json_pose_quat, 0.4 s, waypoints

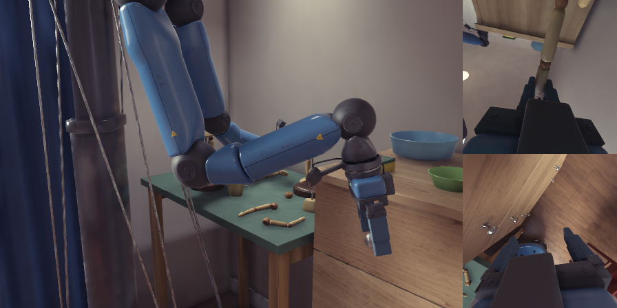R 524 -310 142, 22 0 -98, 0 -100 0, 94. L 458 389 174, 65 -71 26, 74 67 0, 22. Base. Camera 330 -1062 474, -9 97 -23, 100 9 -2
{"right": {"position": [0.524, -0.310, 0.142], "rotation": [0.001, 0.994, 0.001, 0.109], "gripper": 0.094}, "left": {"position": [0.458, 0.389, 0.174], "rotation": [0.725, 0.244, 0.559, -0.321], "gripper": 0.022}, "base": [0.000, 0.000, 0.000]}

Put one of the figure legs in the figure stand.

{"left": {"position": [0.457, 0.389, 0.172], "rotation": [0.724, 0.251, 0.554, -0.326], "gripper": 0.000}}
